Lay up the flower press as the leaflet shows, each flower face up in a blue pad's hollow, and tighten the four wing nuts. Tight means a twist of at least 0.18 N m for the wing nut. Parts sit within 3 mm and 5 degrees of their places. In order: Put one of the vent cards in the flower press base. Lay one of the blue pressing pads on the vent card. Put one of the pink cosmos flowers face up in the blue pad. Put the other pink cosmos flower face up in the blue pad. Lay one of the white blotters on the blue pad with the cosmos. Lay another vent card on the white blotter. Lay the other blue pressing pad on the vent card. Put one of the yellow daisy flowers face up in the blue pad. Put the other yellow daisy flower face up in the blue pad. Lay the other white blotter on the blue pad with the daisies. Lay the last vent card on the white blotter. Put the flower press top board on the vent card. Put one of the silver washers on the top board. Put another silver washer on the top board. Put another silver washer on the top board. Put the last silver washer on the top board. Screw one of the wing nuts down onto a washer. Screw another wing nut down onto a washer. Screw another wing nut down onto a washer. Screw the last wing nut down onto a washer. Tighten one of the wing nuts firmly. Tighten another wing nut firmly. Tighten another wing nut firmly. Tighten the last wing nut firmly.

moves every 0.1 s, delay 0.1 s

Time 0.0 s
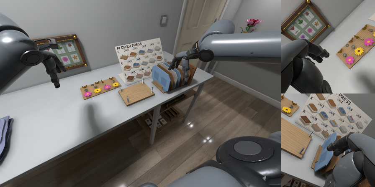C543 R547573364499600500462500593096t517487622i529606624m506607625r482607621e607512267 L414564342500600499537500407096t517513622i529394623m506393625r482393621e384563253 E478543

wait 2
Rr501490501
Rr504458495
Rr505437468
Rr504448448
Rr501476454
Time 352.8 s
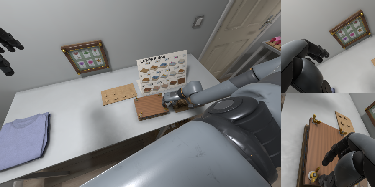C554 R545661337500600500402500520008t517529623i525564625m506544575r487540567e606539303 L412546311500600499547500412096t517513622i529394623m506393625r482393621e376540224 E472555

R500501500500495500500
R499501500500489501500
R498501499500484501500
R499502499500482500500
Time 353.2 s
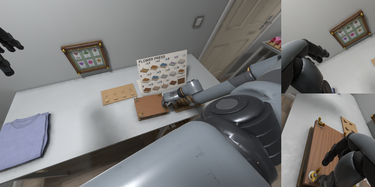C554 R545661337500600500400499507008t517529623i525564625m506544575r487540567e605539305 L412546311500600499547500412096t517513622i529394623m506393625r482393621e376540224 E472555

R500502500499481499500
R500502500499481500500
R500501499500482500500
R499501499500485500500
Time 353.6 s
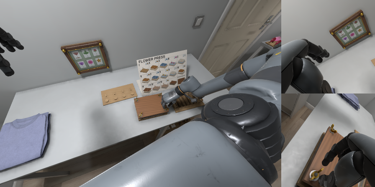C554 R545662336500600500402500478008t517529623i525564625m506544575r487540567e602542309 L412546311500600499547500412096t517513622i529394623m506393625r482393621e376540224 E472555

R499501500500489500500
hold
hold
hold
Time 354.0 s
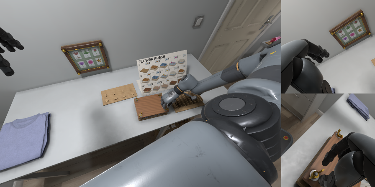C554 R544662336500600500406500465008t517529623i525564625m506544575r487540567e601543311 L412546311500600499547500412096t517513622i529394623m506393625r482393621e376540224 E472555

R501506499500499500500
R502513498
R502515499500499500500
R501513500500500500500
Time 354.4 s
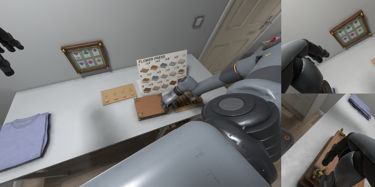C554 R545666336500600500406500465008t517529623i525564625m506544575r487540567e600545312 L412546311500600499547500412096t517513622i529394623m506393625r482393621e376540224 E472555

R500507500500504500500
R500501500500509500500
R500499499500514500500
R500499500500517500500
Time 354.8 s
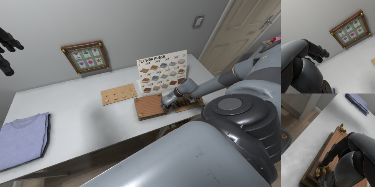C554 R545668336500600500404500473008t517529623i525564625m506544575r487540567e600547312 L412546311500600499547499412096t517513622i529394623m506393625r482393621e376540224 E472555

R501500500500517500500
R501500500501517500500
R500500500501518500500
R500500500500518500500
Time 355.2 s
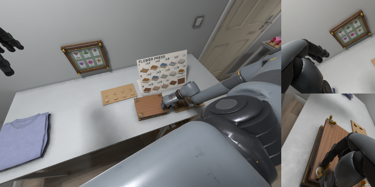C554 R545668336500600500400500500009t516528623i525564625m506544575r487540567e603546308 L412546311500600499547499412096t517513622i529394623m506393625r482393621e376540224 E472555

R501500500500516500500t501501500
R501500501501514500500
R499500499501512500500
R498501498500509500500
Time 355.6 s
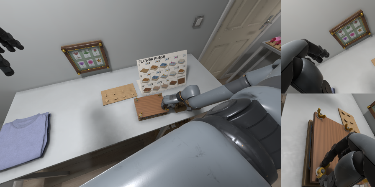C554 R545668336500600500403500523009t516528624i525564625m506544575r487540567e607546303 L412546311500600499547499412096t517513622i529394623m506393625r482393621e376540224 E472555

R500500499499508500500
R499500500500508500500
R499500500500509500500t503502500
R500500499500512500500e515528462
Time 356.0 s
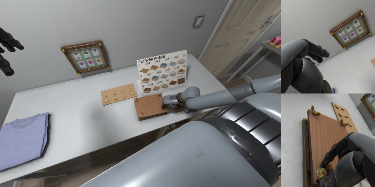C555 R545668336500600499406500535009t515528624i525564625m506544575r487540567e612551295 L412546311500600499547499412096t517513622i529394623m506393625r482393621e376540224 E472555

R500500499501516500500t504502500
R502500499501518500500t504503500
R501500500501519500500
R500500500501519500500
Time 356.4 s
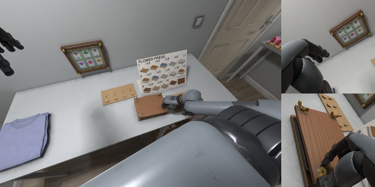C554 R546668336500600499417500555008t516530624i525564625m506544575r487540567e617564277 L412545311500600499547499412096t517513622i529394623m506393625r482393621e375540224 E472555

R500500500501518500500t503501500
R500500500501516500500
R500500501500513500500
R500500501500508500500t502500500i500499499
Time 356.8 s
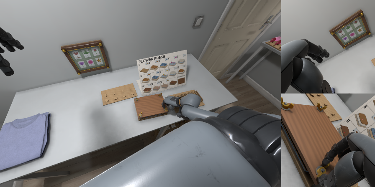C554 R546668336500600500433500575008t518530624i525564625m506544575r487540567e615579259 L412546311500600499547499412096t517513622i529394623m506393625r482393621e376540224 E472555

hold
hold
Ri500499500
hold
R499500500500504500500
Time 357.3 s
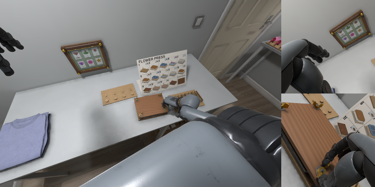C554 R546668336500600500437500577008t517529624i525564625m506544575r487540567e613582255 L412546311500600499547500412096t517513622i529394623m506393625r482393621e376540224 E472555

R499500500500508500500i500499500
R499500500501512500500t501500500i500499500
R500500499501516500500t501501499
R500500499500518500500
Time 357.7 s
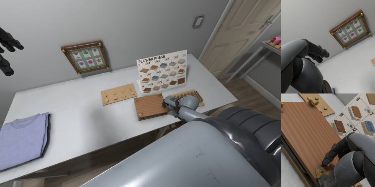C554 R546668336500600500445500584008t517529624i525563625m506544575r487540567e610587250 L412546311500600499547500412096t517513622i529394623m506393625r482393621e375540224 E472555

R499500499500517500500
R499500500500517500500
R499500500500517500500t503501500
R499500499501517500500
